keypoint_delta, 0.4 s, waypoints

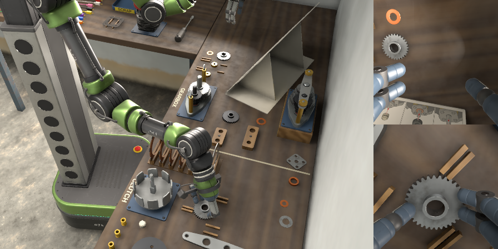R 44 1022 633, -1 100 2, -49 -2 87, 46, tips 0 -31 143, 12 32 146, -12 32 146. L 201 886 1493, 0 100 0, 50 0 87, 67, tips 0 43 145, 12 -42 147, -12 -42 147. Base. Camera 1863, -1 72 69, 100 1 0

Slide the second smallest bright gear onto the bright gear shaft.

R499433514495500513508501486t500530489i500475493m500475493 L500499500502501503497501495t500501500i500500500m500500500 B500500500
